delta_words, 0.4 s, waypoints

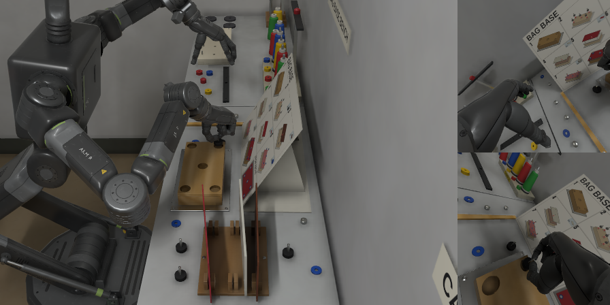R -41 797 1171, 6 100 4, 80 -7 59, 0, tips 17 36 106, 19 53 108, 7 44 66, -10 42 59, -21 41 53. L -63 667 1410, 0 100 0, -100 0 3, 96, tips 15 12 123, 21 -106 124, 4 -106 125, -13 -107 122, -28 -104 102. Base. Camera 862, -1 58 81, 100 2 0

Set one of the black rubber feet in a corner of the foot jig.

R down 14 ccw 1 open 1t500503499i500498499m500500499r500501499l500500500 L near 1 cw 1 B500500500
